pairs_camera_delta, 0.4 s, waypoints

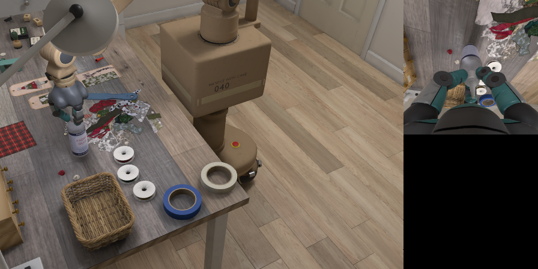R -381 -56 1200, -3 74 67, 97 -14 20, 18, tips 0 -17 118, 18 11 123, -17 10 123. Camera 965, 3 -73 -68

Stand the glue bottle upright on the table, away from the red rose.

position x=+158 y=-32 z=+19 rotation rx=+0.7 ry=+0.9 rz=-0.9 grip=-15 thumb thumb_x=+0 thumb_y=+20 thumb_z=-16 index index_x=-32 index_y=-19 index_z=-39 middle middle_x=+32 middle_y=-18 middle_z=-38
